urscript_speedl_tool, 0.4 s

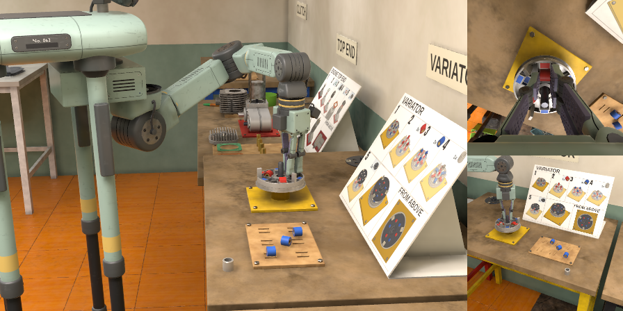R 135 470 1427, 0 100 0, 55 0 -83, 17. Base. Camera 555, 0 30 96, 100 1 0

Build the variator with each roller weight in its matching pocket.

speedl(in_tool([0.000, 0.000, 0.000, 0.00, 0.00, 0.00]), a=5)
rq_move(188)
set_base([0.000, 0.000, 0.000])
